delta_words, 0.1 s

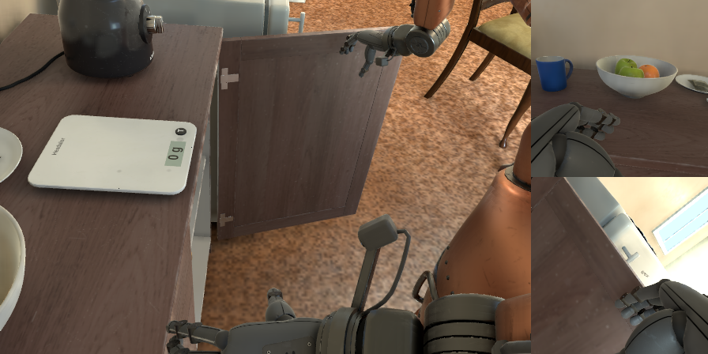R 257 530 1032, -23 93 28, -55 -37 75, 63, tips 13 2 105, 18 79 107, 3 76 106, -11 76 103. L -7 381 230, -36 62 70, 89 2 45, 81, tips 13 10 103, 18 -89 104, 3 -89 105, -11 -90 102. Camera 845, 5 67 74, 100 -7 0

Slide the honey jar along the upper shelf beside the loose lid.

R left 20 down 12 near 48 tipnear 4 ccw 1 tipleft 3 open 17t500492499i500506499m500509499r500509499 L right 0
